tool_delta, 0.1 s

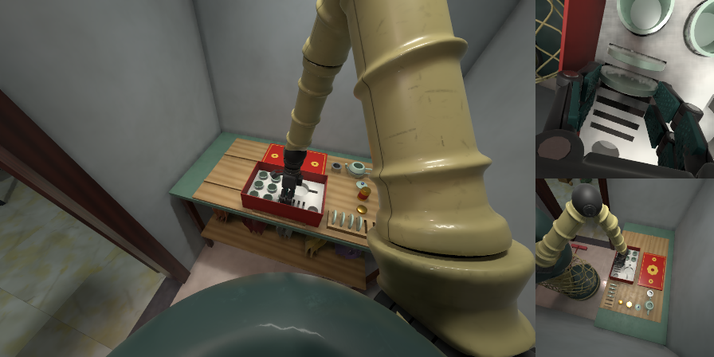R 87 639 482, -5 98 -17, 30 18 94, 62. Base. Head -14 47. Camera 732, 0 73 69, 100 0 0

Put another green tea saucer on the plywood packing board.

R500494466500500500490 B500500500 E501500
